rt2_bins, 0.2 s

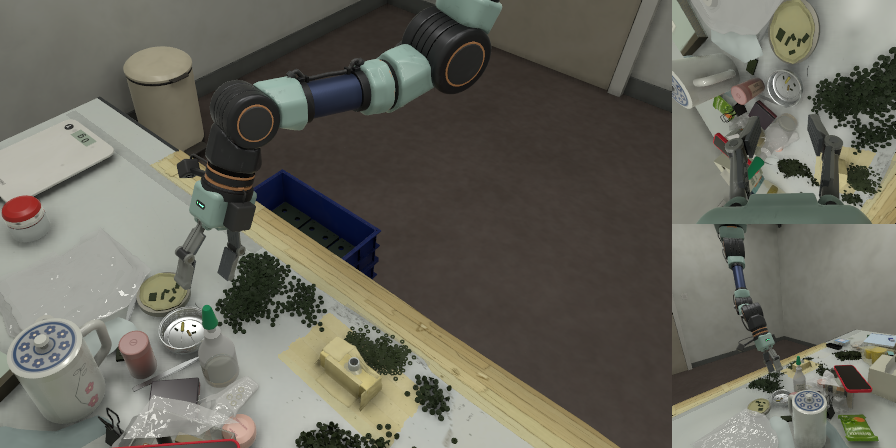R 85 -535 110, 22 -40 -89, -27 85 -45, 60. Base. Camera 647 -597 739, -65 30 -70, 41 91 1

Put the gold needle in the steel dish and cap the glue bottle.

0 125 144 144 129 128 128 91 128 128 128
